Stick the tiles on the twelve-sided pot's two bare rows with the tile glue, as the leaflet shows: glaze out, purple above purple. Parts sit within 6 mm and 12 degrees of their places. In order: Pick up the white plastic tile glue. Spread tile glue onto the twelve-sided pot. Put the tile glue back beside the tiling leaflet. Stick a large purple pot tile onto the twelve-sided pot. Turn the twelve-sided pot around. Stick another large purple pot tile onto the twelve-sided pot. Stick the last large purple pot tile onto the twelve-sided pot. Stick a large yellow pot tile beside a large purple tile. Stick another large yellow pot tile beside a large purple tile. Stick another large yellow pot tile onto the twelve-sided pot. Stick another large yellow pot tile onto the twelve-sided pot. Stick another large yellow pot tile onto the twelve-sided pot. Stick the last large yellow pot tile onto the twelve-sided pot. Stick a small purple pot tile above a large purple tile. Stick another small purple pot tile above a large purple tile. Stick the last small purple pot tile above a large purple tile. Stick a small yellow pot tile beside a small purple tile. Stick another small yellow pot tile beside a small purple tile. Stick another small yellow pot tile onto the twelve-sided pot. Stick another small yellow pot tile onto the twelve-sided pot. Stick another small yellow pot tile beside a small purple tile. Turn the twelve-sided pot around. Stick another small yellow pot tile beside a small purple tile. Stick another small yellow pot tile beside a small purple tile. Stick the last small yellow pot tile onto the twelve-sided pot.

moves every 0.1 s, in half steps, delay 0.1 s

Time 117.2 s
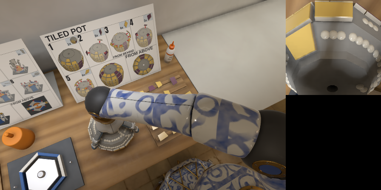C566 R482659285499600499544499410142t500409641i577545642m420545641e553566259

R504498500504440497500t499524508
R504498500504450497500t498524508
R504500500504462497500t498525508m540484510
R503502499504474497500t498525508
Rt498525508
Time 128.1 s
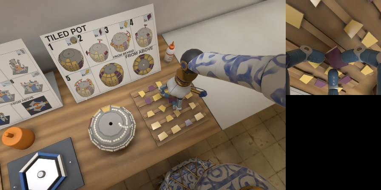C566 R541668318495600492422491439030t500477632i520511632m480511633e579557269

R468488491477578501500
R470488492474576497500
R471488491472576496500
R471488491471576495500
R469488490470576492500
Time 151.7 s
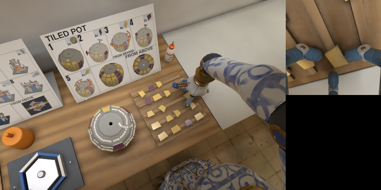C566 R563677326500600500543500590041t500471633i524514633m475514633e566560264

R500500500
hold
hold
R503500499500498500500
R503502499
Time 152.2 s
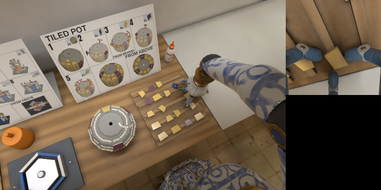C566 R563677326500600501543499590041t500471633i524514633m475514633e565560265

hold
R502502501
hold
hold
Rt500503500i497498500m503498500
Rt500505500i495497500m505497500
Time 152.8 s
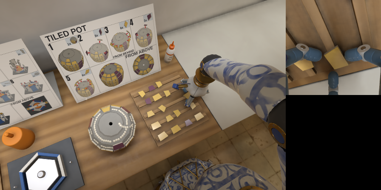C566 R564678326500600500542499591041t500471633i524514633m475514633e566561265

Rt500505500
Rt500504500i495497500m505497500
Rt500498500i499500500m505497500
Ri500500499m503499499
Rt500501498i496498497m503499497
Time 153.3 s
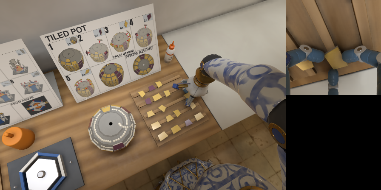C566 R564677326500600501542499591031t500475633i520512634m481511634e566561265

Rt500504498i493496496m505498496
Rm504498497
hold
Rt500505498i494496497m505497498
Ri493495497
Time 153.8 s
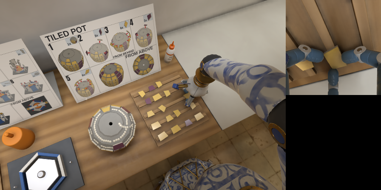C566 R564678326500600500542499591030t500474633i519512632m482510632e566561265

Rm506497497
Rt500506497
Ri493495496
R500498500
R500490500
R498480499499502502500
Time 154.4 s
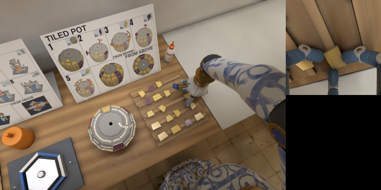C566 R564677326500600500542499591030t500475633i519512633m482510632e566560265

R486466492496512507500
R472458484492524514500
R453460474486540522500
R438468463479556529500
R425472458472564533500
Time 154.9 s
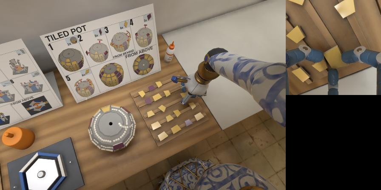C566 R555668321487599494561512578030t500475633i519512633m482510632e568556261

R420474455467568534500
R418474454461566533500
R420474455455564532500
R420476455449562529500
R418476454446560527500
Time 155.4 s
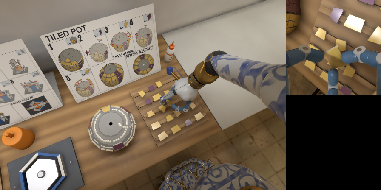C566 R535661311456588482584547528030t500475633i519512633m482510632e571554260

R418476454441556527500
R420476455438552525500i493494496m506496497e489512512
R423478457435546521500
R427480459439540519500
R444486469451530514500
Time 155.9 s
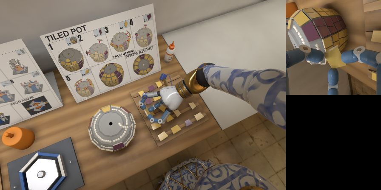C566 R513654298428562470569559457030t500475633i519511633m482510632e569556262

R463490479467518509500
R483494490483508506500
hold
R501500498
hold
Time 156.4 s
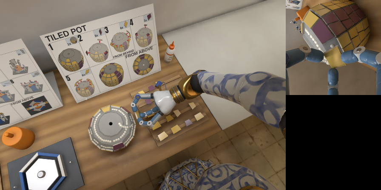C566 R504651294419548467556549433030t500475633i519511633m482510632e568558264

R498500499
R492502498
R485506494501498498500
R480508491501496498500
R477508492501496498500
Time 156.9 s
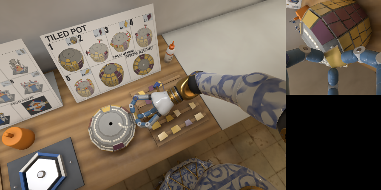C566 R502652293419549466557549434030t500475633i519511633m482510632e568559264

R482508495
R490506497
R497502498
hold
hold
Rt500503498i497496498m503498498
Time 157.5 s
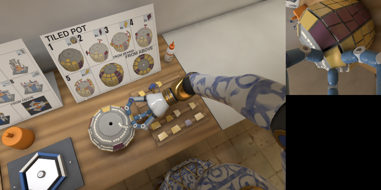C566 R499653292420549466558549435030t500475633i519511633m481510633e566560264

Rt500500499i499500500m501500500
Rt500499500i501501500m499501500
Rt500498500i502501500m498501500
Rt500497500i503502500m497502500
Rt500499500m498501500
hold
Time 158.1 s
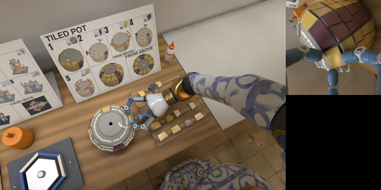C566 R499653292420549466558549435034t500472633i520512632m479511633e566560264

Ri502501501
hold
Ri502501502
hold
Ri503502502
hold
R502498501t500498500i505503502m497501500
R508496502i506504502
R518492508505498498500t500498500m498501500
R526490515514492499500i502501499m498502500
R528492520528484500500i499499499
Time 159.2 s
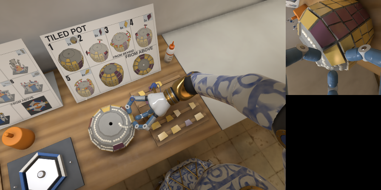C566 R501652292421550466559550436041t500471633i526516634m477512633e567559264

R525502525544472499500t500501500
R523508529557462497500i499499499
R522512531562456496500
R520514530563452494500
R518514529561448493500
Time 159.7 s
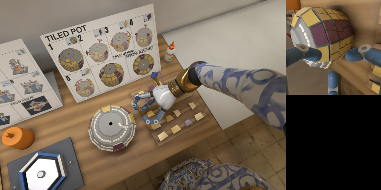C566 R507653298429563469570566473041t500471633i525515633m475514633e568557262

R517514530557446493500e486502488
R519516531553444491500
R518516529553440488500
R519514531550438489500
R517514530545436486500
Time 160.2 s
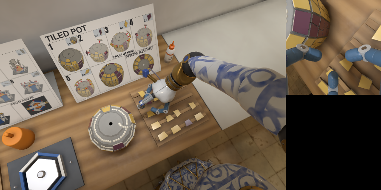C566 R513659307450584478567554551041t500472633i525515632m475514633e565557260

R518516529541434484500
R518516529539432483500
R518516529535430483500
R517516530531430481500
R517516530528428479500
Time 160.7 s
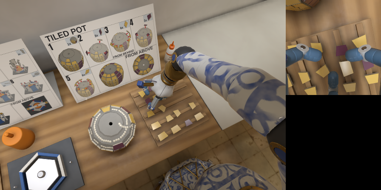C566 R519663316473595488523519596041t500472633i525515632m475514633e562559260

R518516529524430477500
R517514528520432477500
R513512521514444480500
R510508515509462484500
R507506508505478491500
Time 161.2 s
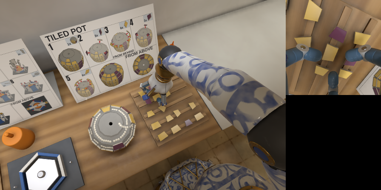C566 R524667323494600497467501594041t500472633i525515632m475514633e557564261

hold
R500500500501498498500
R500498500
hold
R502504501
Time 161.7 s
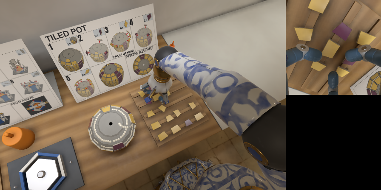C566 R525668324500600500453500588041t500472633i525515632m475514633e556565262

R501512498
R501522498e490508501
R502532501500502500500e488514505
R502534501e491514508
R503528499e494510506
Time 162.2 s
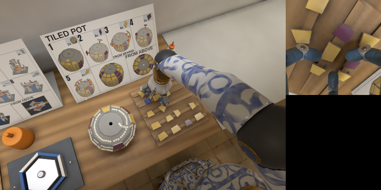C566 R525672324500600500454500589041t500472633i525515632m475514633e555567262

R501516498
R500506500
hold
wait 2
R502502501t500505500i496497500m505498500
hold
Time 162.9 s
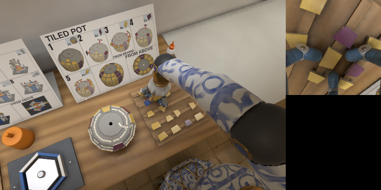C566 R526677325500600500454500589041t500472633i525515632m475514633e554568264

R502502501m505498500
Rt500503500i496498500m504497500
R500500500t500503500i496498500m504497500
Rt500498500i498499500m500499500
Rt500500499i497499498m503498498
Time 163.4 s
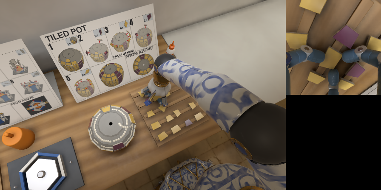C566 R526677325500600500454500589031t500477633i521512633m480512633e554569264

Rt500502498i495497497m505497497
R500498500
R500490500t500504498i494497497m506497497
R499476497502502501500
R500454484503504502500
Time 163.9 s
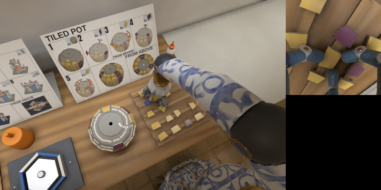C566 R526677325500600500454500589030t500476632i520511633m481511633e554568264

R498436467504508500500
R493420443510514499500
R490414423513520498500t500505498i494496497m507496497
R488408411514522499500i493496496m508496496
R487408408516522500500t500506497i492495495m508495495
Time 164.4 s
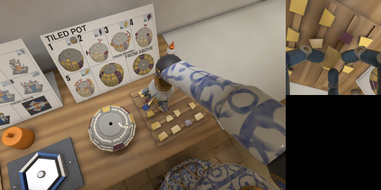C566 R525659313500600507464493593030t500476632i520511633m481511633e558555248

R485412404516522500500
R480422401516524500500
R466442398515524502500
R451464395515524502500
R434484394515522502500
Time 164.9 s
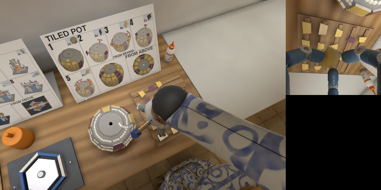C566 R519638288502597522484478596030t500476633i520511633m481510633e572541225

R421496400517522503500
R410504415522522506500
R404512430529520505500e430540433
R408528451545518502500e414560413
R418542470559514501500e407584397
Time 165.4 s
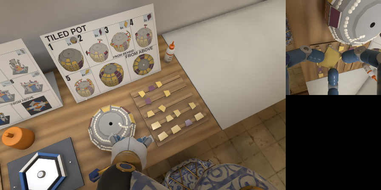C566 R498637265506591540504460591030t500476633i520511633m481510633e562546210

R426550484570510502500
R438554492571508503500
R454544497560504504500
R470530499540502502500
R487514502521500500500
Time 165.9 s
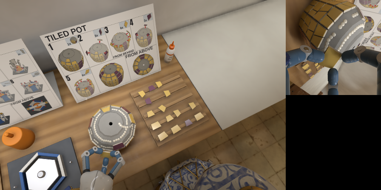C566 R481648262512560579512420558030t500476633i520511633m481510633e539574184

R496506503
hold
hold
hold
hold
R501498503
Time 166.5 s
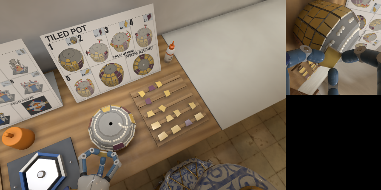C566 R479651262512548587512413547030t500476633i520511633m481510633e537581181

hold
hold
hold
R503504506501500498500i493495496m509497495
R506510515502500497500
R506516522501502494500
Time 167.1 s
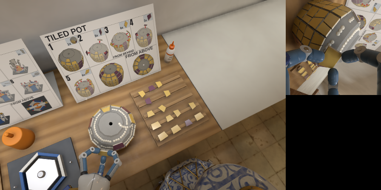C566 R479651263513548587512412547030t500476633i520511633m481510633e537581181

R506516522501502494500
R505512519t500505497i493496496m507496496
R505506512t500504498i494497497m506497497
R502504505
Ri494496497
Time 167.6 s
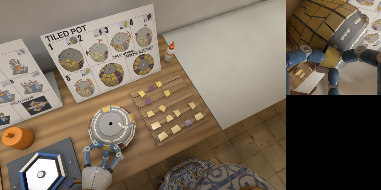C566 R481654268515547587509412546030t500476632i520512633m482511633e534583183

Rt500505498i493495496m507496496
Ri492495495m508495495
Rt500504498i494496496m506496496
Rt500501500i498498499m502499499
Rt500499500i501500500m499500500
Rt500498500i501501500m499501500
Rt500497500i502501500m498501500
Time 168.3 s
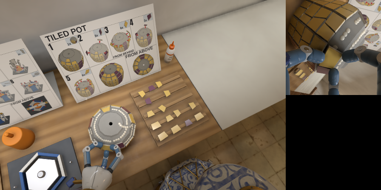C566 R480654268515547587509412546030t500476632i520512633m481511633e534583183

Ri502502500m498501500
Rt500497501i502501500m498501500
hold
hold
Rt500498501
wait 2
R499496493
R500490488
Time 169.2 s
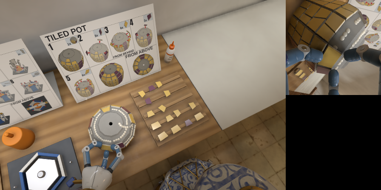C566 R480654268515547587509412546036t500473632i523513633m479513633e534583183

R510476490496500500500t500501500m498501500
R525462500487500502500t500502500
R546446524476500502500i500500499
R566434546468500505500
R579428563460500505500m500499499
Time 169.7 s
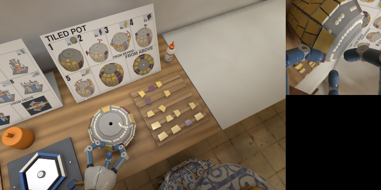C566 R485647268514555582510416554037t500474632i523513633m477514633e541572186

R585426569458502506500
R586426571458502506500
R586426571458502506500
R584428568460502505500
R576436561463502504500
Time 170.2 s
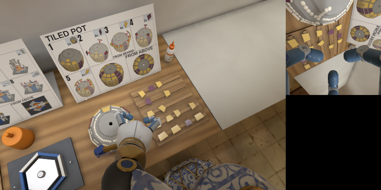C566 R507628284509582556515443581036t500474632i523513632m477513632e565544210

R557452546473500503500
R538468531483500502500
R519484515491500500500
hold
hold
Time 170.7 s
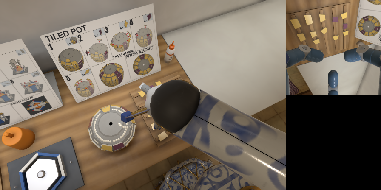C566 R520617294506593537516463591036t500474632i523513632m477513632e578539220

R498500499500502500500
hold
hold
B500503500
B499507500
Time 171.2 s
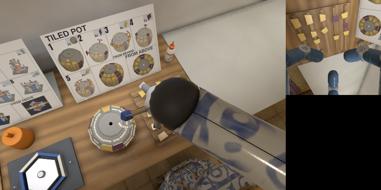C566 R520617294506593537517463591036t500474632i523513632m477513632e577539220

B498513500
B497518500
B497523500
B496528500
B495532500
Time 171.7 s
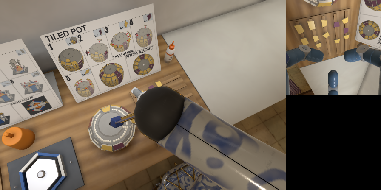C566 R515617290506593537517463591036t500474632i523513632m477513632e571539216

B494536500
B494539500
B494542500
B494545500
B493547500
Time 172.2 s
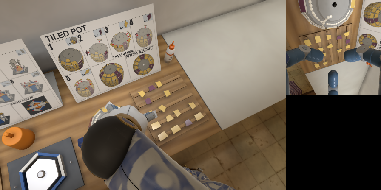C566 R497617278506593537517463591036t500474632i523513632m477513632e554539205

B493548500
B493548500
B493548500
B493547500
B493546500
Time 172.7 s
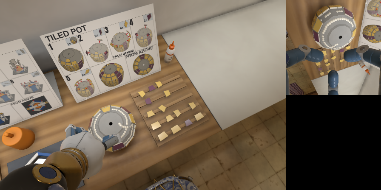C566 R476617263506593537517463591036t500474632i523513632m477513632e533539190

B493544500
B494541500
B495538500
B495535500
B495531500
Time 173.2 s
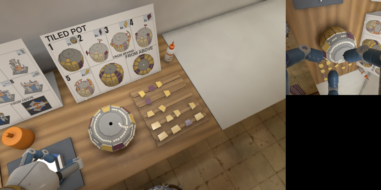C566 R457617250506593537517463591036t500474632i523513632m477513632e514539177

B496526500
B497521500
B498516500
B498510500
B499505500
